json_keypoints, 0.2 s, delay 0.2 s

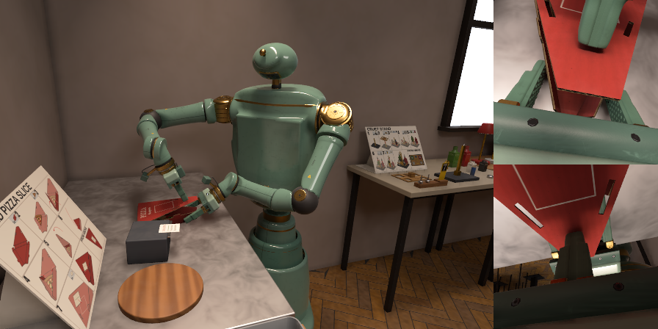R 391 -195 87, -34 29 -90, -65 -76 0, 0. L 386 -191 17, 65 -56 -51, -65 -76 0, 69. Base. Camera 1150 512 506, -83 -49 -27, -52 86 3
{"right": {"points": [431.5, -229.1, 194.2, 397.7, -187.0, 86.6, 384.7, -202.2, 86.5]}, "left": {"points": [307.7, -124.7, 78.3, 357.5, -225.3, 16.9, 415.1, -157.5, 16.9]}, "base": [0.0, 0.0, 0.000]}

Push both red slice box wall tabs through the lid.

{"right": {"points": [442.4, -238.2, 279.8, 416.2, -202.0, 168.0, 403.2, -217.2, 167.9]}, "left": {"points": [307.5, -124.4, 78.2, 357.4, -225.0, 17.0, 414.8, -157.6, 17.0]}, "base": [0.0, -0.1, 0.000]}
